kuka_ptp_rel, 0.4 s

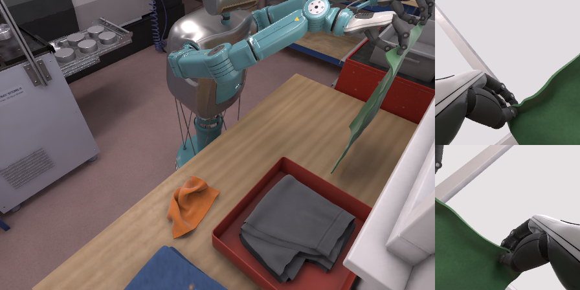R joints 128 20 -80 66 43 -52 53, 744 -93 527, 77 11 -64, 63 9 77, 0, tips 15 43 123, 23 54 125, 5 54 125. L joints 132 20 -87 67 40 -58 62, 744 125 528, 78 3 -63, -63 -2 -78, 0, tips 17 -44 122, 26 -56 125, 4 -55 124. Torso joints 209. Base. Camera 817 -874 867, -44 51 -74, 76 65 0

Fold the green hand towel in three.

R: PTP_REL {A1 -3.20, A2 -2.89, A3 0.26, A4 -9.67, A5 -2.13, A6 8.51, A7 -2.77}
L: PTP_REL {A1 -3.81, A2 -6.12, A3 -0.18, A4 -11.49, A5 -5.26, A6 7.50, A7 0.81}
